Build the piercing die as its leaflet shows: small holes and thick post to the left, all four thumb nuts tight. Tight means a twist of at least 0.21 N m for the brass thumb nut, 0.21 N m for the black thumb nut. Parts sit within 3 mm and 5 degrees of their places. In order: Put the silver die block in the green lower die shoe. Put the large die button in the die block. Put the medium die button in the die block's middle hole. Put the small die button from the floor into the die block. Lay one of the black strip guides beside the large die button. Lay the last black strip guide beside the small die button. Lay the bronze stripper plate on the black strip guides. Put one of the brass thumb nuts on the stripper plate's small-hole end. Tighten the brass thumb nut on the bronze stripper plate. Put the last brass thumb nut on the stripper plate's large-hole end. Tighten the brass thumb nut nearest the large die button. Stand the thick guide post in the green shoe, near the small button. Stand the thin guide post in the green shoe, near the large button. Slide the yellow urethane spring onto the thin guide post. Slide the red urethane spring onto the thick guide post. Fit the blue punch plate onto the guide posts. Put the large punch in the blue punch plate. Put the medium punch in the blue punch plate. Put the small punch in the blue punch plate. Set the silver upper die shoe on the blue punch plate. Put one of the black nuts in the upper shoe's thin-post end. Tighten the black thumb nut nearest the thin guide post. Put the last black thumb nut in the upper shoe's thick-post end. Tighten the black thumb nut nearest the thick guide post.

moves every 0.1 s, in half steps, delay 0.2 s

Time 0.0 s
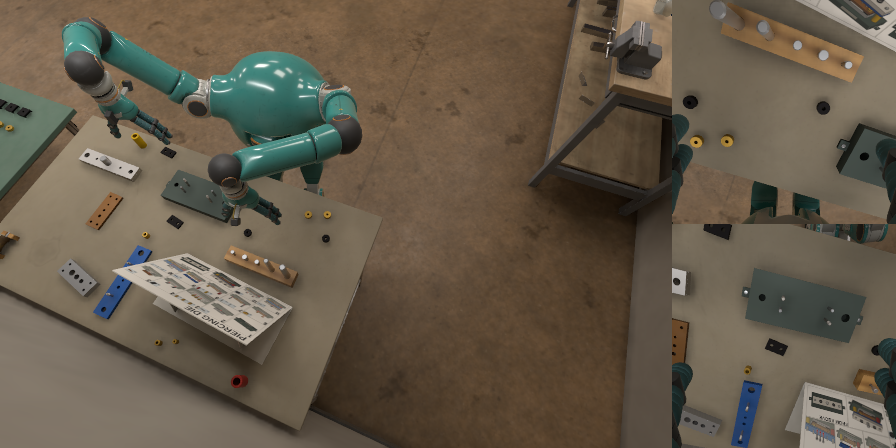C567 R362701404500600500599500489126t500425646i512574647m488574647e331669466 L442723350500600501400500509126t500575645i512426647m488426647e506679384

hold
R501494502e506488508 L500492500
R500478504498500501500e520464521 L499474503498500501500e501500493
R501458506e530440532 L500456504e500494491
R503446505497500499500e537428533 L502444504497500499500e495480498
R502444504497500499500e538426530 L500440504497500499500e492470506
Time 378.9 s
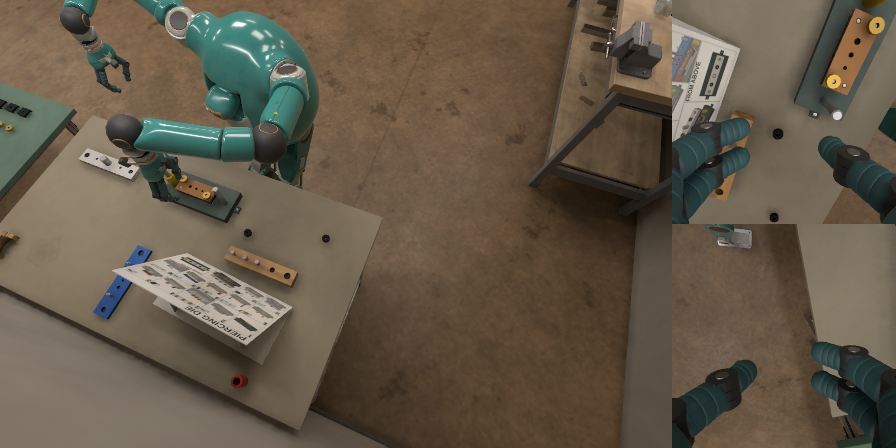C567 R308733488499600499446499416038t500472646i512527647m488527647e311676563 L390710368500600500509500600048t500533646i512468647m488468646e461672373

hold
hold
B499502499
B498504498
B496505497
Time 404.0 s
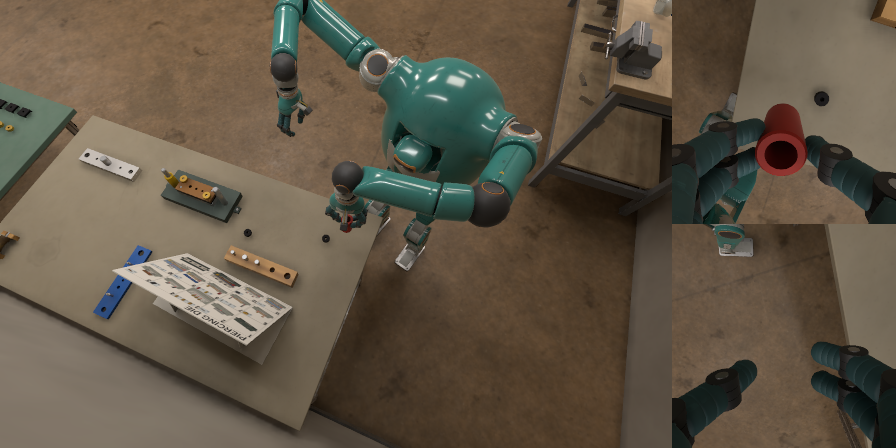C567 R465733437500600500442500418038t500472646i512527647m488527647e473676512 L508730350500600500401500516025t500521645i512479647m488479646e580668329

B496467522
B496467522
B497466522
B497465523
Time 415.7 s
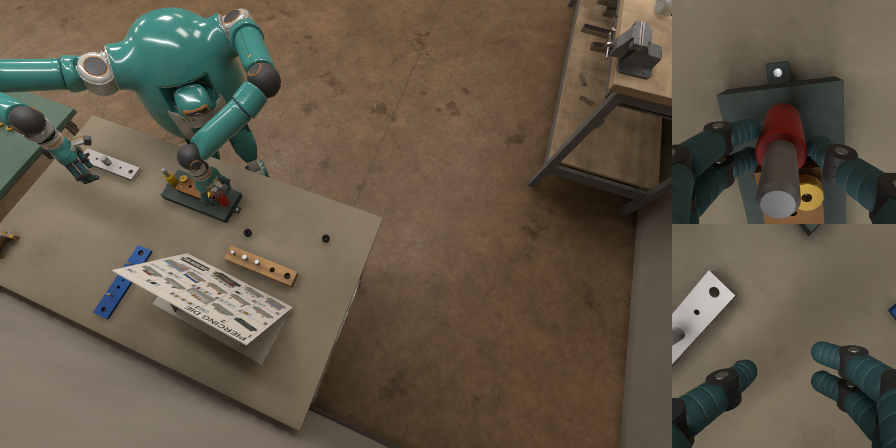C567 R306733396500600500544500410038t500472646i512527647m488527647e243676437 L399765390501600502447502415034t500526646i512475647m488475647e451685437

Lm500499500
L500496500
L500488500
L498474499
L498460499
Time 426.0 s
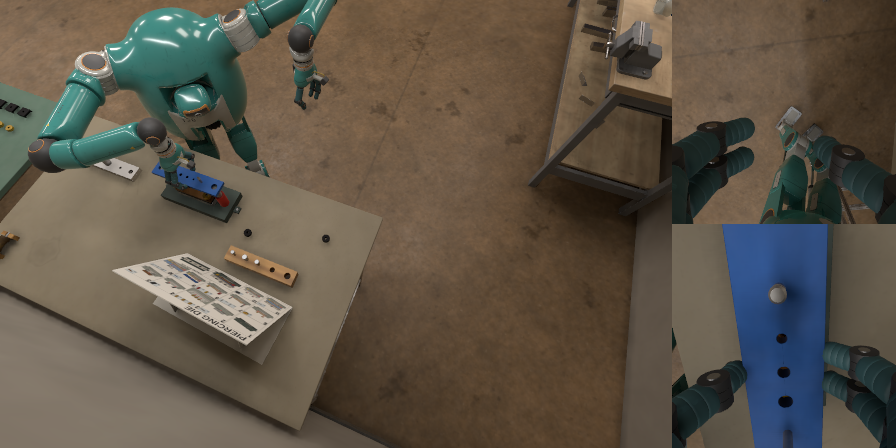C567 R376750400498600500463500407050t500466645i512533646m488533646e303700387 L477733465500600501447501415041t500530646i512471647m488471647e495678537

R500506500
R499508502
R499508502
R500508500
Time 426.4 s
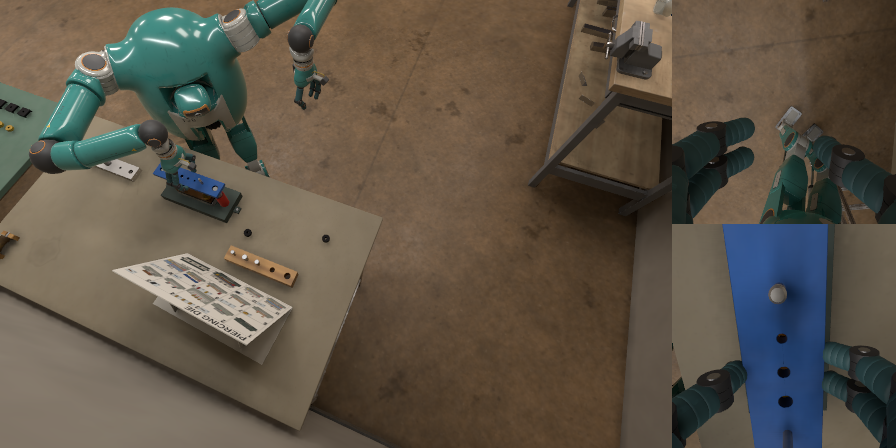C567 R376752400498600500463499407050t500466645i512533646m488533646e303701387 L477733465500600501447501415041t500530646i512471647m488471647e495678537

R500508500
R500508500
R500506500
R500506500
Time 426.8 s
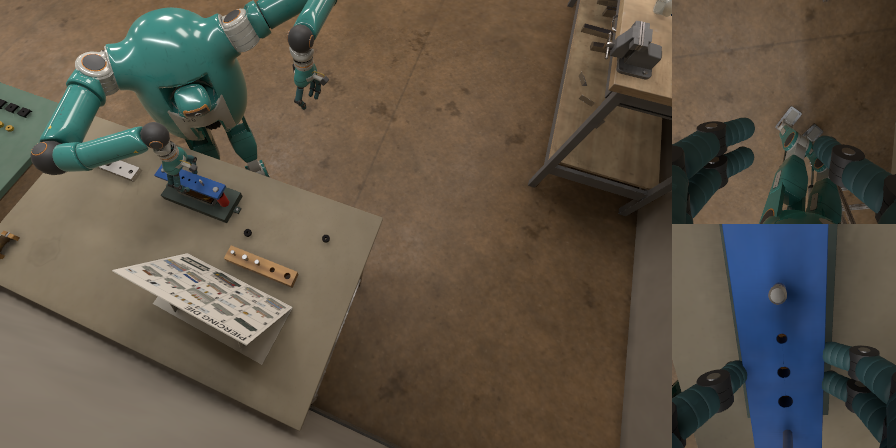C567 R376755400498600500463499407050t500466645i512533646m488533646e303702387 L477733465500600501447501415041t500530646i512471647m488471647e495678537

R500508500
R500508500
R500508500
R499508502
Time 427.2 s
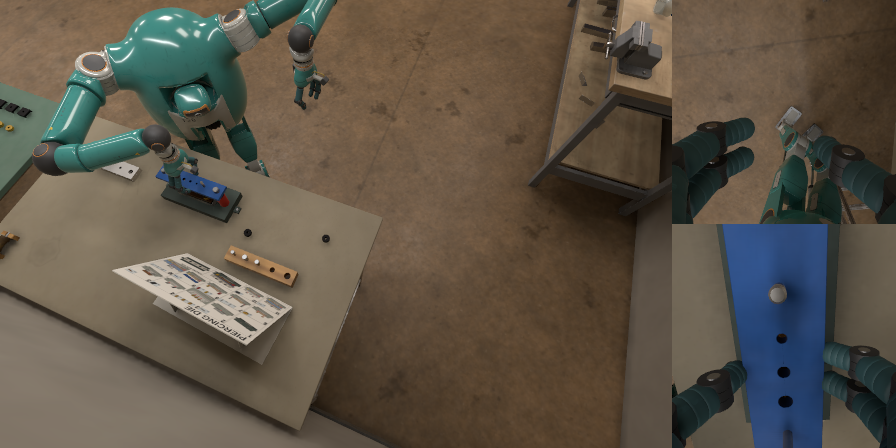C567 R376757400498600500463500407050t500466645i512533646m488533646e303704387 L477733465500600501447501415041t500530646i512471647m488471647e495678537

R499508502
R500506500
R500506500
R500506500
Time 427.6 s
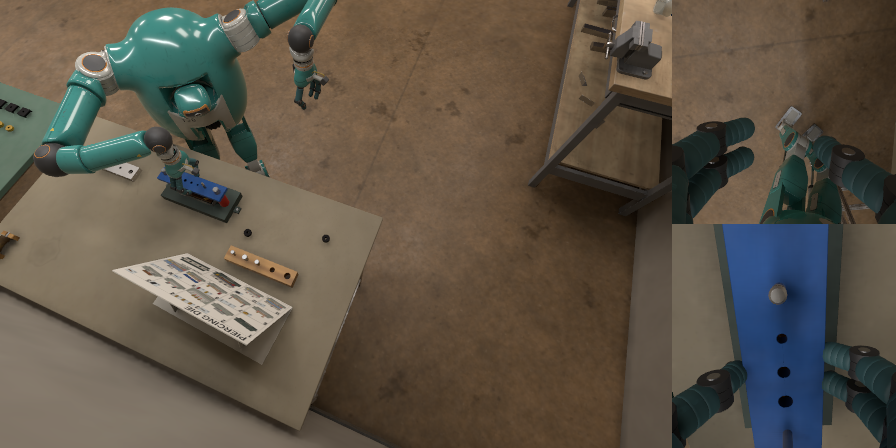C567 R375759400498600500463500407050t500466645i512533646m488533646e303705387 L477733465500600501447501415041t500530646i512471647m488471647e495678537

R500504500
hold
R500496500
hold
R500498500
hold
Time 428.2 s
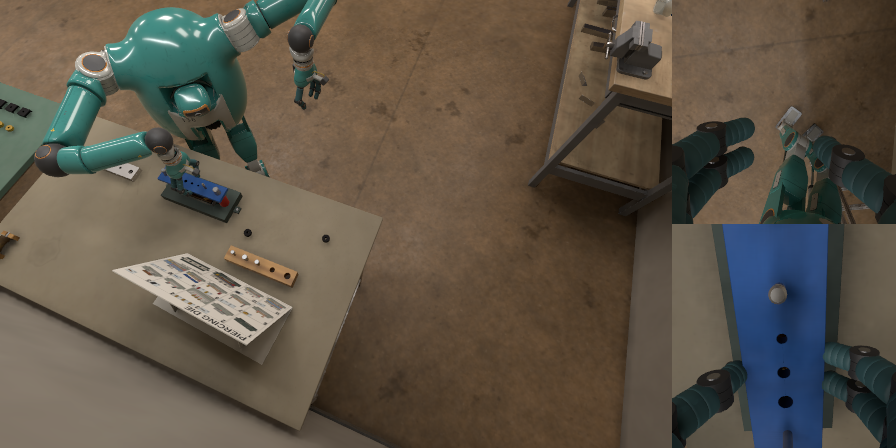C567 R375760400498600500463499407050t500466645i512533646m488533646e303706387 L477733465500600501447501415041t500530646i512471647m488471647e495678537

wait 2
R500500500t500515497i500488498m500487498
Rt500501500i500499500m500499500
Rt500499500i500501500m500501500
Rt500498500i500503500m500503500
Rt500497500i500504500m500504500
Rt500496500i500505500m500505500
Rt500496500
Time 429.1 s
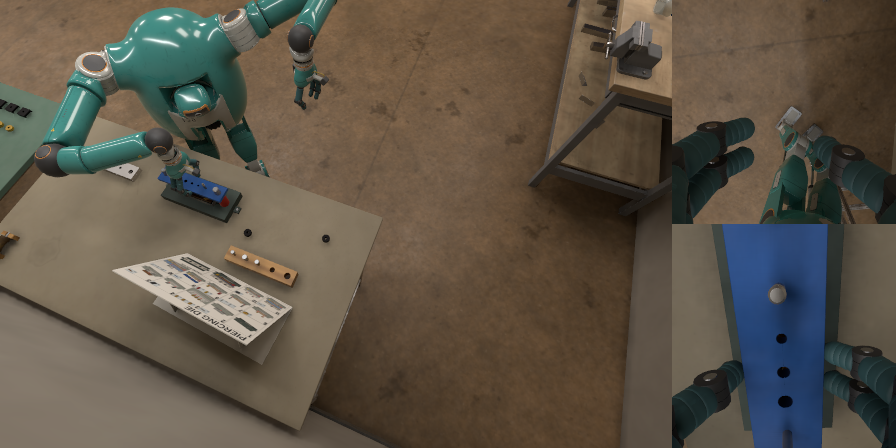C567 R375760400498600500463499407054t500464645i512535646m488535647e303706387 L477733465500600501447501415041t500530646i512471647m488471647e495678537

Ri500502500m500502500
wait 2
R500498500
R500492500
R500482500
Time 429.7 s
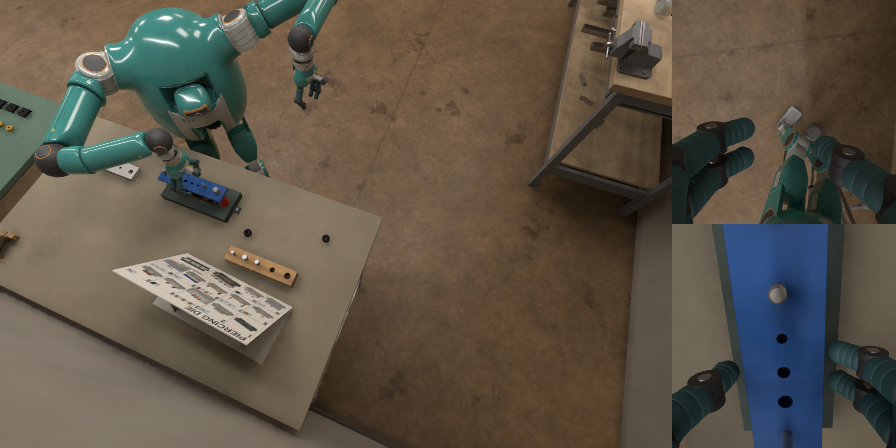C567 R375760400498600500463500407063t500459645i512539646m488539647e303706387 L477733465500600501447501415041t500530646i512471647m488471647e495678537

R500472500
R500476500
R500488500
hold
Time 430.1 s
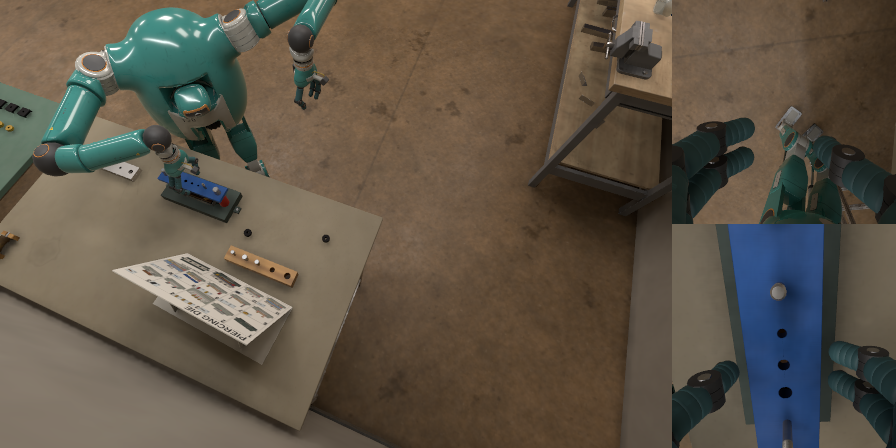C567 R375756400498600500463499407063t500459645i512539646m488539647e303704387 L477733465500600501447501415041t500530646i512471647m488471647e495678537

hold
hold
R487484499 L502504479500494500500t500494500i500506500m500505500
R472466500 L503510454500488500500
R446456496 L504518429500480500500t500494500m500505500
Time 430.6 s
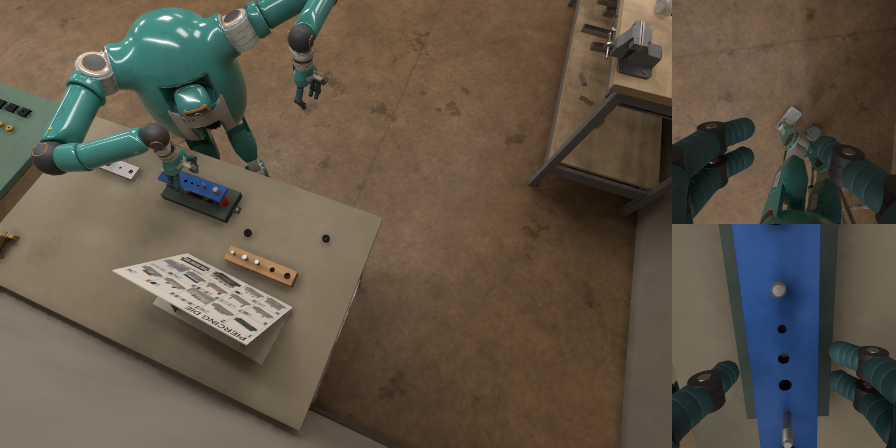C567 R375755400498600500463499407063t500459645i512539646m488539647e303703387 L477733465500600501447501415041t500530646i512471647m488471647e495678537

R424454496 L505522410500476500500t500498500i500502500m500501500
R412458495500500500500 L506524403500474500500t500495498i500504499m500504499
R409462496 L506524403498472499500t500499500i500501500m500502500
R407464496500500500500 L506526403498474499500e500500408
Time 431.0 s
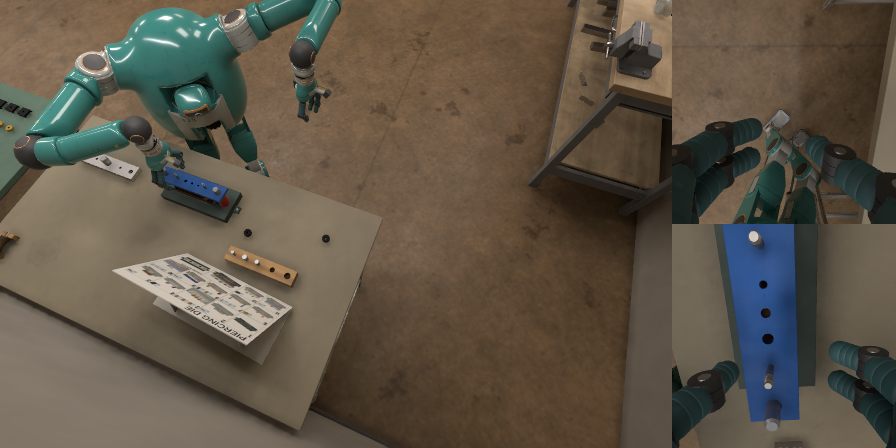C567 R367747400498600500462499407063t500459645i512539646m488539647e292698390 L478736453500600501457501410030t500524646i512477647m488476647e498677522

R407468496 L506526403498474499500e493502407
R405470495 L506528402498474499500t500501500e489508408
R405472495 L508528404498474499500e484510410
R405476497500500500500 L507530406498474499500
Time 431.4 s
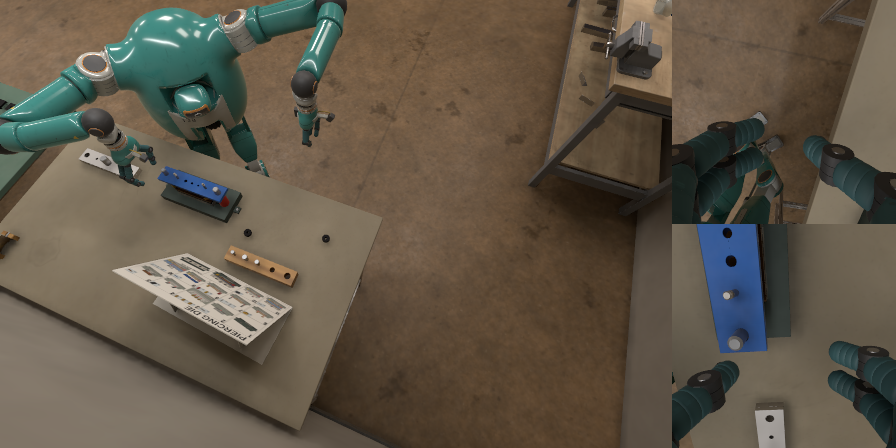C567 R344738399499600500462499407063t500459645i512539646m488539647e270691400 L480743429499600501478501402027t500523646i512478647m488478647e499677500

R405478497 L507532406498474499500
R403482494 L507536406498474499500
R408490494 L507540410498476499500
R424502496500500500500 L506540431498482499500
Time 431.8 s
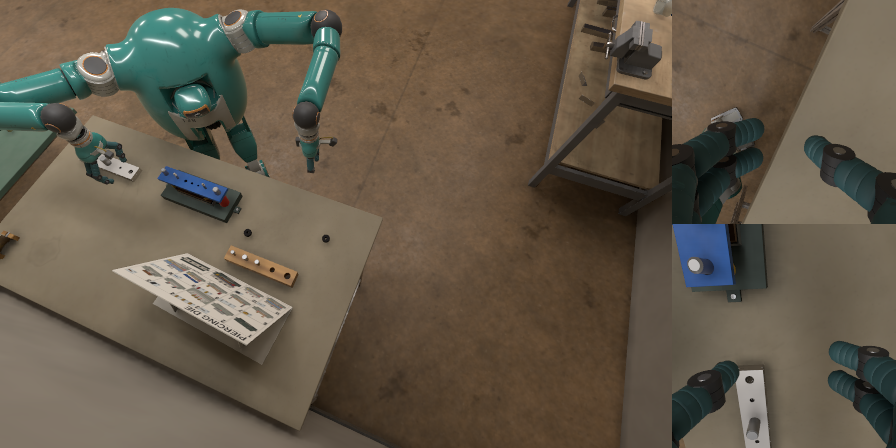C567 R325733398499600500462499407063t500459645i512539646m488539647e252684419 L481748410499600501496501400028t500523645i512478647m488478647e494681480

R447510498 L502536456498486499500
R472510500 L502522479
L502508494
hold
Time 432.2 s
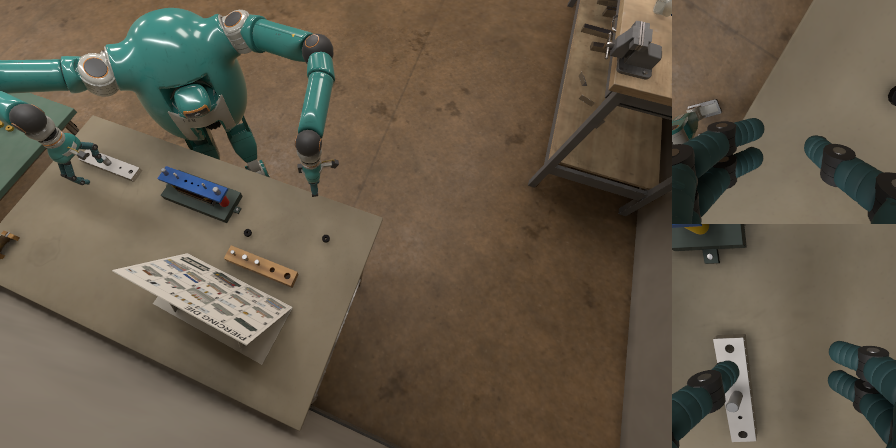C567 R306733397500600500462500407063t500459645i512539646m488539647e243676437 L482758393499600501513501401028t500523645i512478647m488478647e488687466

hold
L500500500
B500503494
B501508483
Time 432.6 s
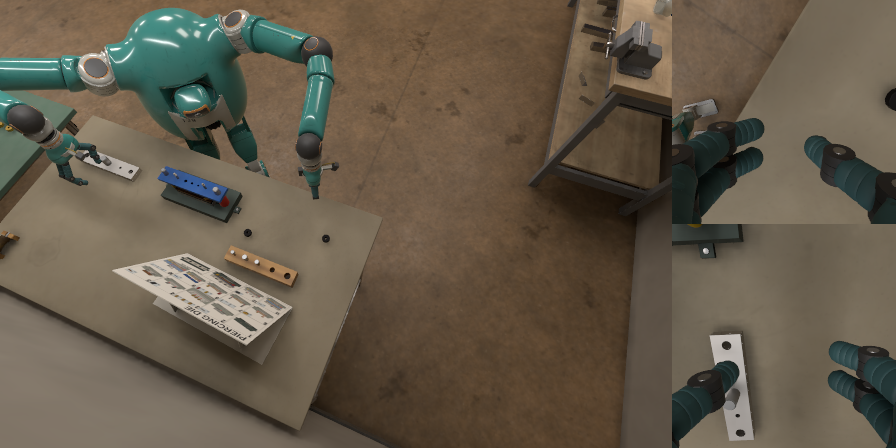C567 R305733397500600500462500407063t500459645i512539646m488539647e243675439 L482759392499600500514500401028t500523645i512478647m488478647e488688465

B501513472
B501518461
B502523451
B503527442
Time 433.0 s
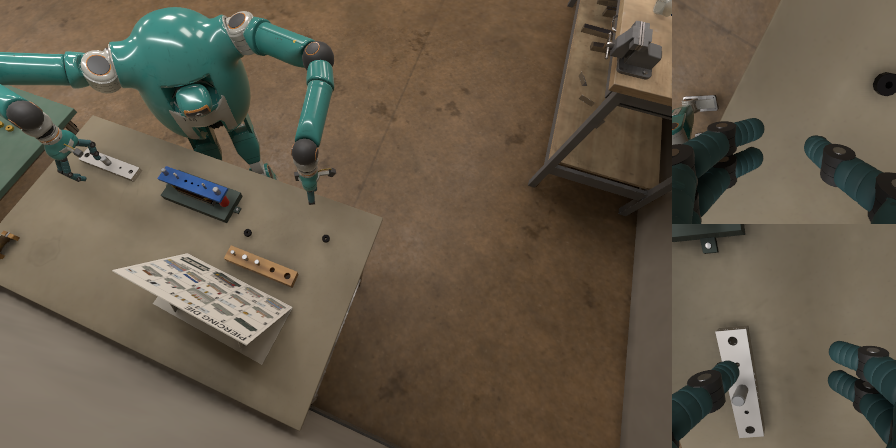C567 R303733400500600500458500409063t500459645i512539646m488539647e243675445 L480759387499600500509500400028t500523645i512478647m488478647e489688460

B504530435
B504533429
B504535425
B504535424
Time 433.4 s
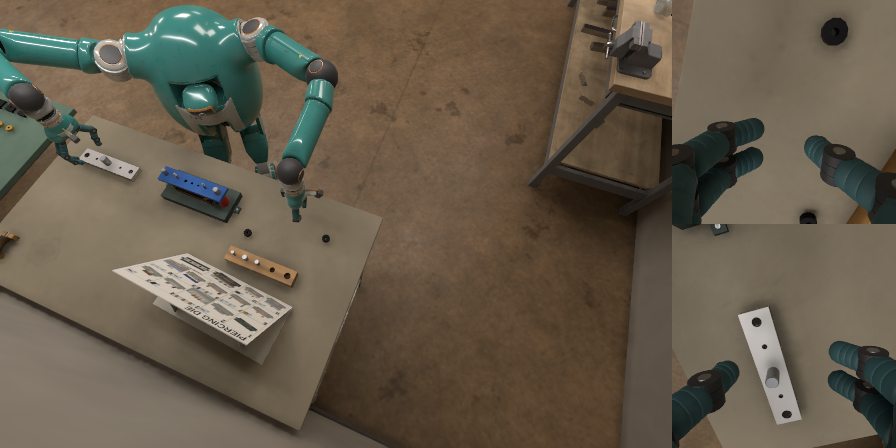C567 R299733415500600500443500418063t500459645i512539646m488539647e247675469 L471759372499600500492500400028t500523645i512478647m488478647e492688442

B505535423
B505535424
B504533428
B503530433
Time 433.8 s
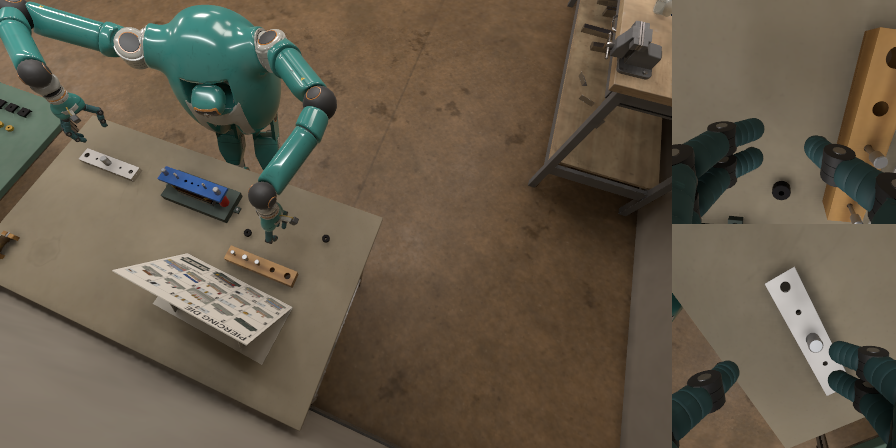C567 R297733439500600500424500435063t500459645i512539646m488539647e259675501 L451759352499600500466500406028t500523645i512478647m488478647e490688417

B503527441
B503524449
B502519458
B501514469
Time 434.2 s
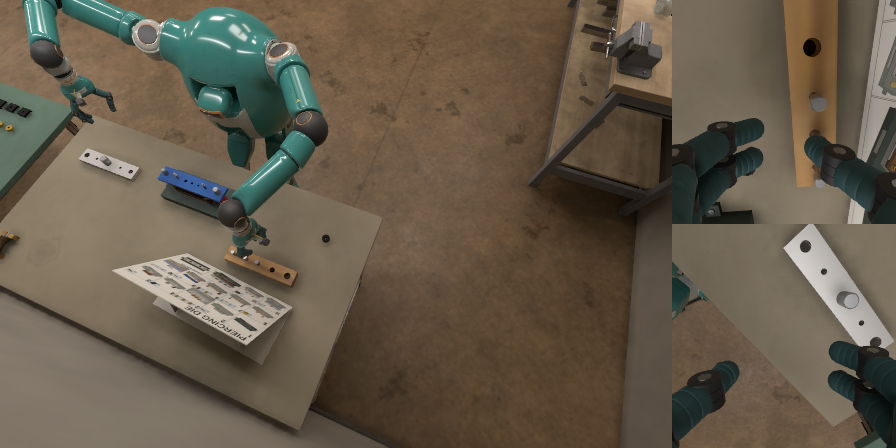C567 R299733456500600500412500452063t500459645i512539646m488539647e275675525 L434759340499600501448500414028t500523645i512478647m488478647e484688396

B500509480
hold
hold
hold
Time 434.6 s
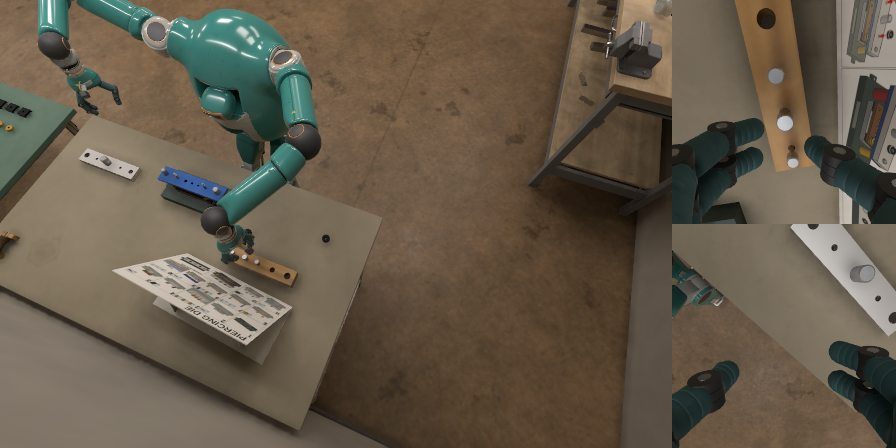C567 R301733463500600500409500459063t500459645i512539646m488539647e285675536 L425759337499600501441500419028t500523645i512478647m488478647e480688386

hold
hold
L502524499
L502546499
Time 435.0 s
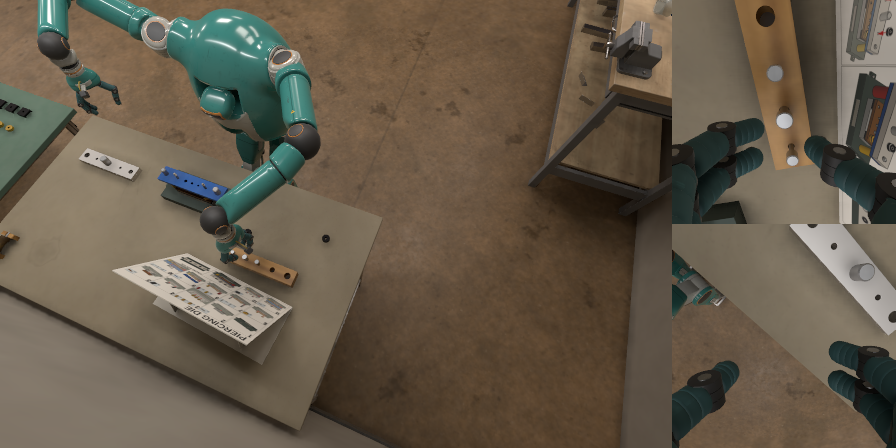C567 R301733463500600500409500459063t500459645i512539646m488539647e285675536 L425759337500600500441500419028t500523645i512478647m488478647e480688386

L500550500
L500542500
L500532500499500498500
L500522500
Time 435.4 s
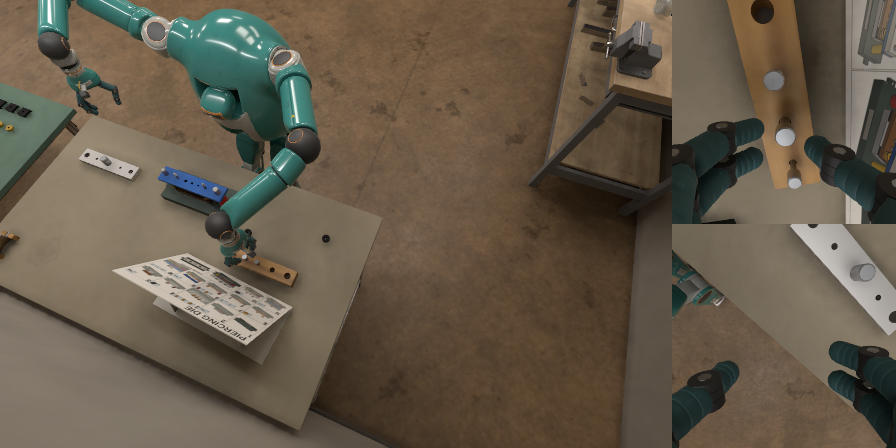C567 R301733463500600500409500459063t500459645i512539646m488539647e285675536 L426768337499600501441500419028t500523645i512478647m488478647e480691385

L498510501500500500500
hold
L500500500
hold
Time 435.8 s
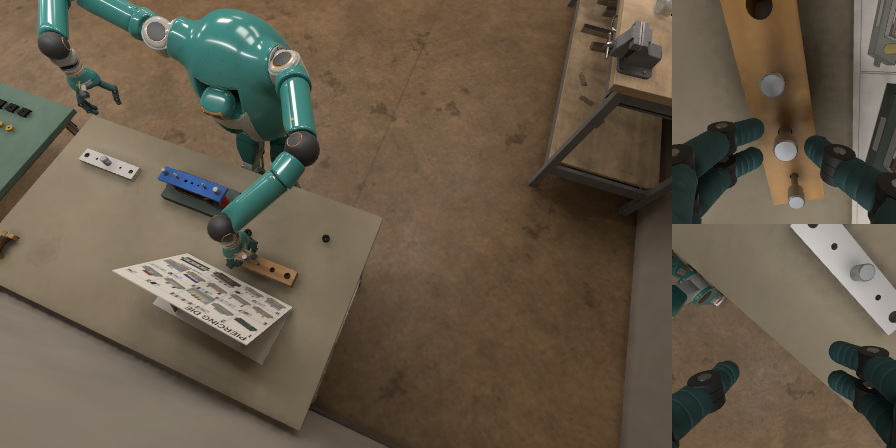C567 R301733463500600500409500459063t500459645i512539646m488539647e285675536 L426772337500600500441501419028t500523645i512478647m488478647e479694385

Lt500496500i500505500m500504500
Lt500495500m500505500
Li500505500m500505500
Lt500495500i500506500m500505500
Lt500495500i500505500m500505500
Lt500495500i500506500m500505500
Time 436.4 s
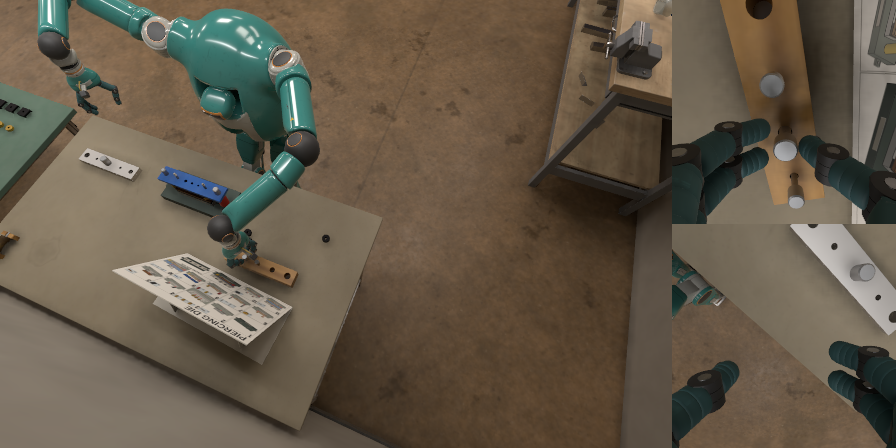C567 R301733463500600500409500459063t500459645i512539646m488539647e285675536 L426772337500600501441501419020t500519645i512482647m488482647e479694385

Lt500495500i500506500m500505500
Lt500498500i500506500m500505500
Lt500501500i500501500m500502500
Lt500496498i500503498m500502498
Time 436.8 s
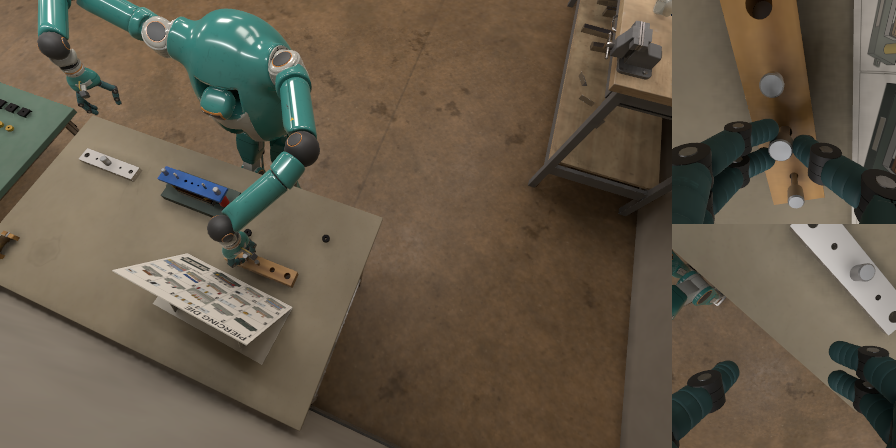C567 R301733463500600500409500459063t500459645i512539646m488539647e285675536 L426772337500600501441501419009t500514646i512488647m488487647e479694385

Lt500492497i500504498m500504498
Lt500489496i500506497m500505498
Lm500506498
hold
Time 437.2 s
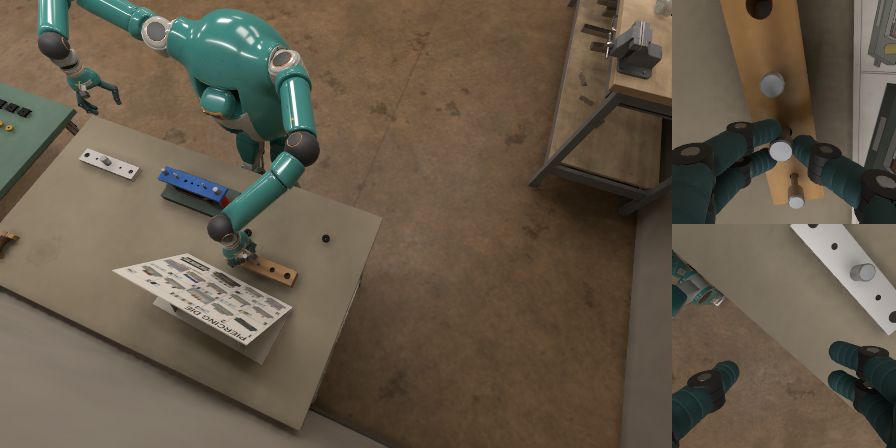C567 R301733463500600500409500459063t500459645i512539646m488539647e285675536 L426772337500600501441501419007t500513645i512490647m488488646e479694385

Lt500492497i500506498
Lm500507498
hold
L500498500
L500492500
L502484499
L502474499
L500468500
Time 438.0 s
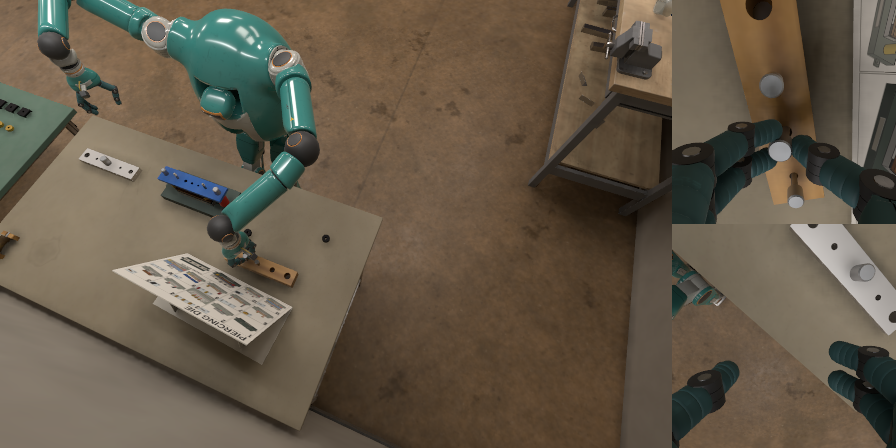C567 R301733463500600500409500459063t500459645i512539646m488539647e285675536 L426771337500600501441501419006t500513645i512491646m488488647e479694385

L500466500
L500464500
L496458506
L487452516
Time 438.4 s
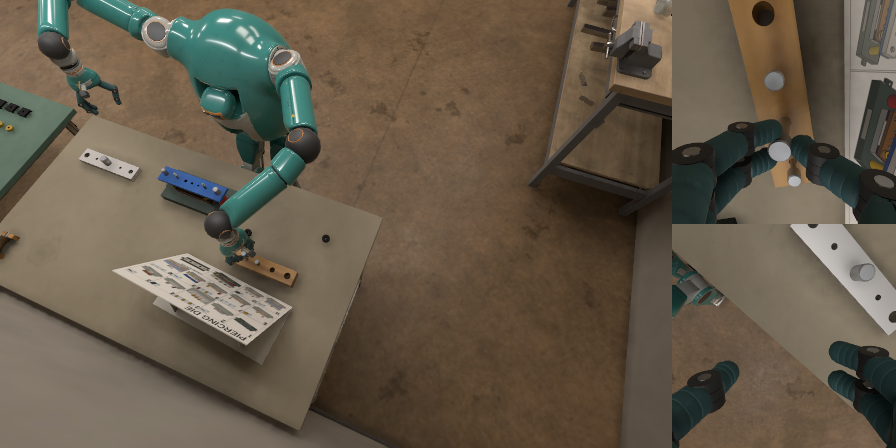C567 R301733463500600500409500459063t500459645i512539646m488539647e285675536 L426765337500600501442500419006t500513645i512491646m488488647e480691386

L471446534502498499500
L453440554
L440446570502498499500
L436458576e478466505
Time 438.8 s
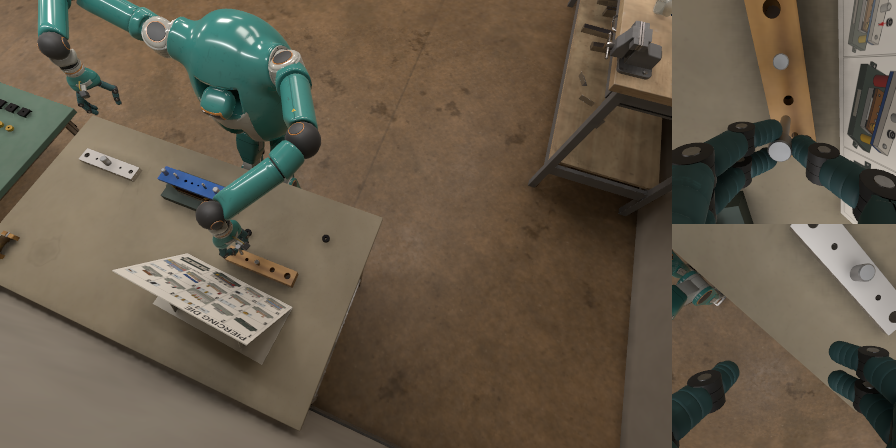C567 R301733463500600500409500459063t500459645i512539646m488539647e285675536 L424756339500600501442501419006t500513645i512491646m488488647e480686387

L434470577502498499500e471472503
L433474579e465476504
L433478579502498499500e460478503
L431484580504498498500e451480503
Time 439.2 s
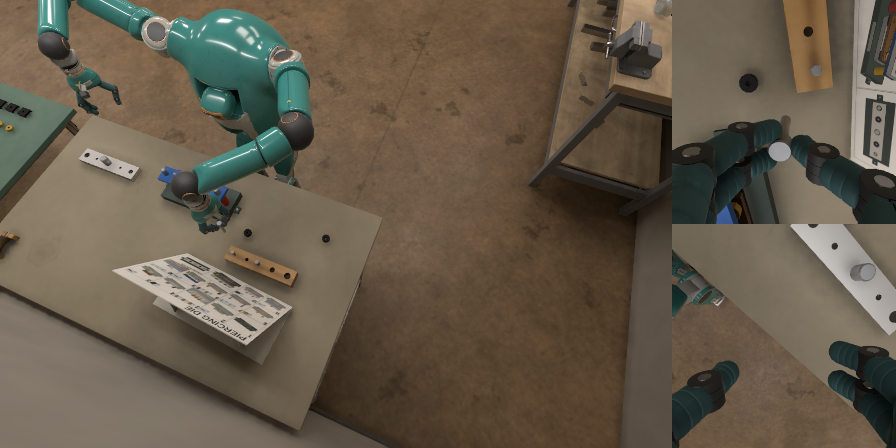C567 R301733463500600500409500459063t500459645i512539646m488539647e285675536 L411745354501600501443501418006t500513645i512491646m488488647e475679388

L431490580504498498500
L429488581502498499500
L432492582502498499500
L432498582502498499500
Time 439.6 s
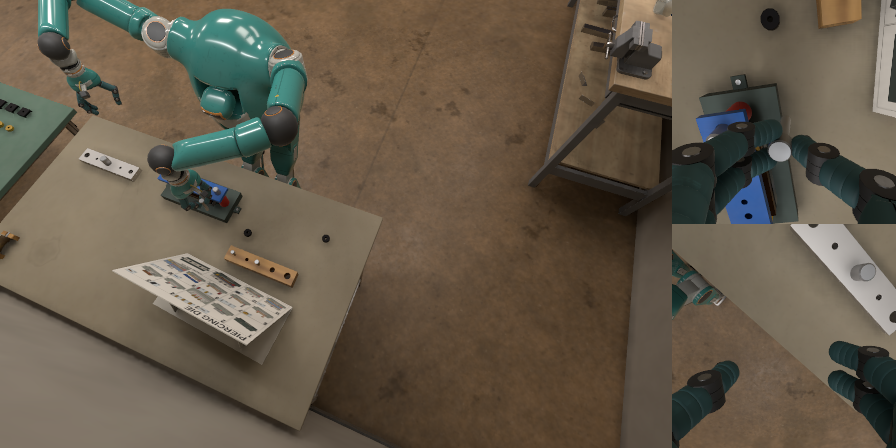C567 R301733463500600500409500459063t500459645i512539646m488539647e285675536 L394741374502600503444503417006t500513645i512491646m488488647e465674388

L431504580502498499500
L432510577502498499500
L445516561503498501500
L464522543
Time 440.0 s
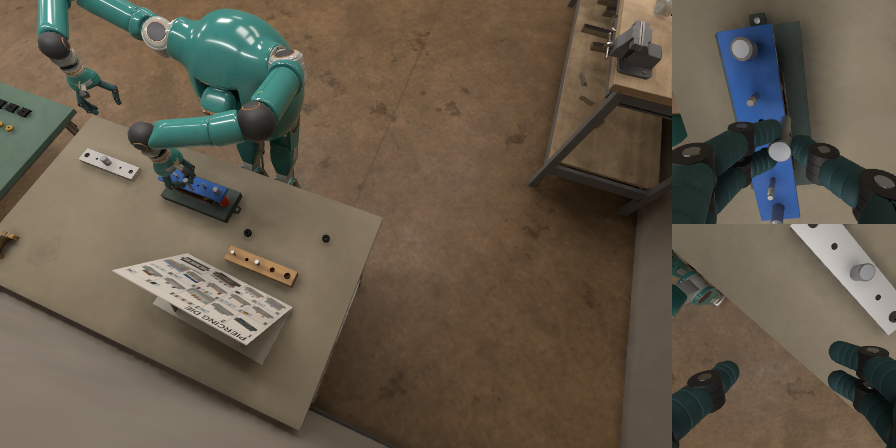C567 R301733463500600500409500459063t500459645i512539646m488539647e285675536 L381740390503600503446504416006t500513645i512491646m488488647e451672390

L484516519
L496506506
L500500500
hold
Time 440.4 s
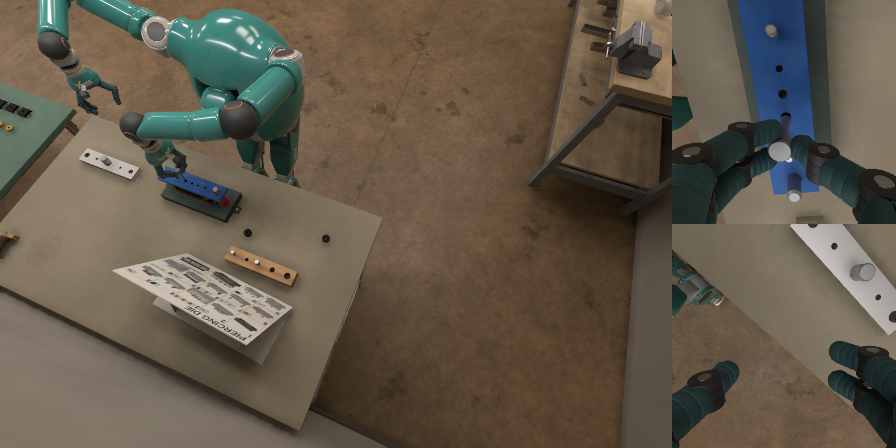C567 R301733463500600500409500459063t500459645i512539646m488539647e285675536 L370744402503600504446505416006t500513645i512491646m488488647e442674392

Li500504499m500507497
L500506500504500500500
L501512497508500499500
L501508497
hold
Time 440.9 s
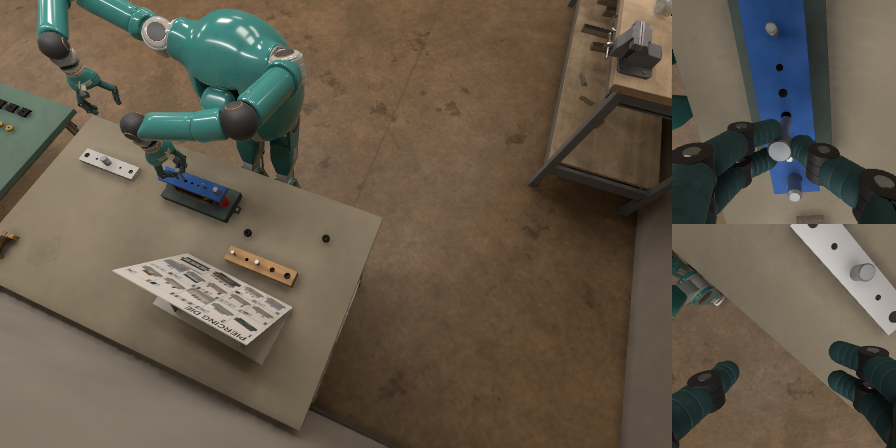C567 R301733463500600500409500459063t500459645i512539646m488539647e285675536 L370744402502600506446506416006t500513645i512490647m488488647e442674392

hold
hold
L498502501
L497504499
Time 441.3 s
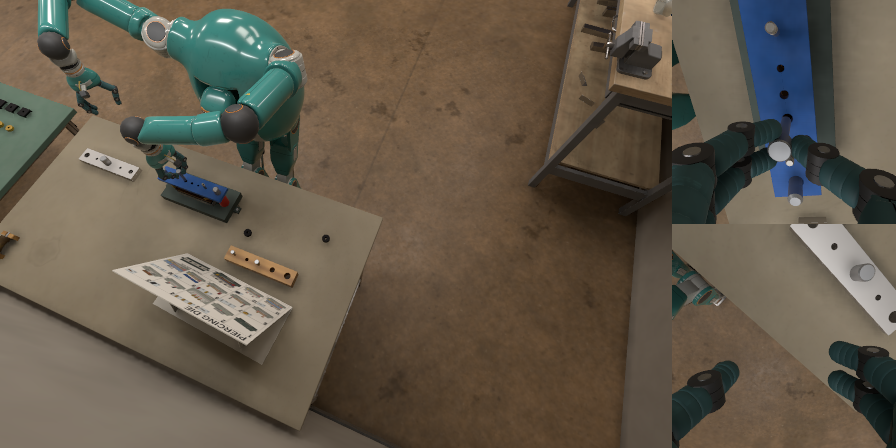C567 R301733463500600500409500459063t500459645i512539646m488539647e285675536 L370745402503600508446508416006t500513645i512490647m488488647e442675391

L499508498
L499510498
L500510500
L500500500
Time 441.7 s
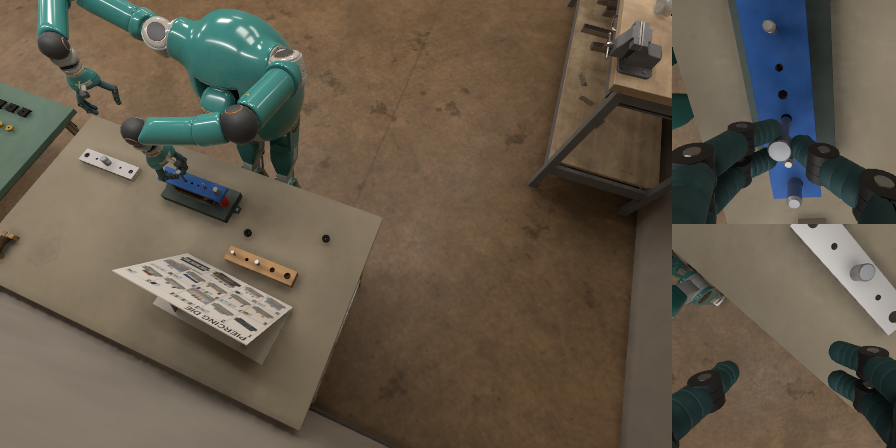C567 R301733463500600500409500459063t500459645i512539646m488539647e285675536 L370747401503600508446508416006t500513645i512490647m488488647e441676391

hold
hold
hold
hold
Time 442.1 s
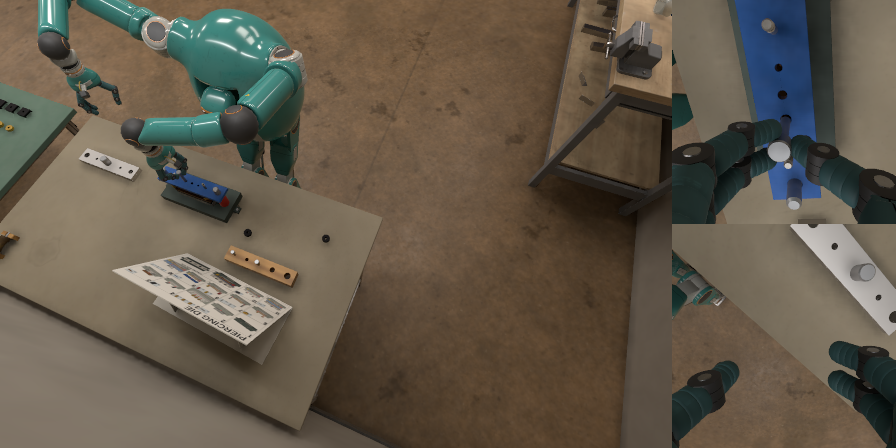C567 R301733463500600500409500459063t500459645i512539646m488539647e285675536 L370747401503600508446508416006t500512645i512490647m488488646e441676391

hold
L500496500
L500494500
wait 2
Li500505498
